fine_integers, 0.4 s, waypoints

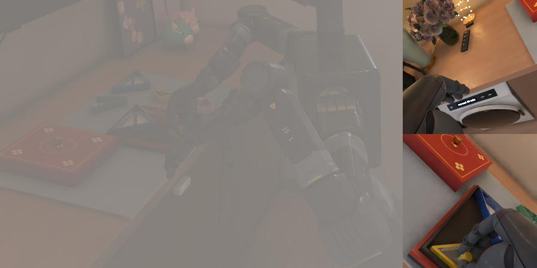R 414 -200 70, 4 4 -100, 100 -6 4, 5, tips 15 36 124, 23 55 126, 6 56 125, -10 43 56, -22 42 50. L 325 377 242, 0 0 -100, -100 0 0, 96, tips 15 12 123, 21 -106 124, 4 -106 125, -13 -107 122, -28 -104 102. Base. Camera 281 1496 837, 4 -91 -42, -100 -6 4
41424,-20005,7038,22819,21561,859,540,1511,3555,12386,2340,5546,12554,566,5644,12466,-1014,4334,5556,-2217,4189,5045,32479,37684,24197,22205,-22203,6,9600,1501,1199,12308,2111,-10565,12424,396,-10619,12530,-1255,-10691,12154,-2815,-10437,10222,0,0,0

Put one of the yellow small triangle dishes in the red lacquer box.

41436,-19966,6327,22817,21559,878,865,1467,3351,12389,2362,5759,12536,567,5853,12461,-1045,4276,5581,-2146,4107,5110,32457,37691,24199,22210,-22207,-15,9600,1501,1199,12308,2111,-10565,12424,395,-10619,12530,-1255,-10691,12154,-2816,-10436,10223,5,-26,-1
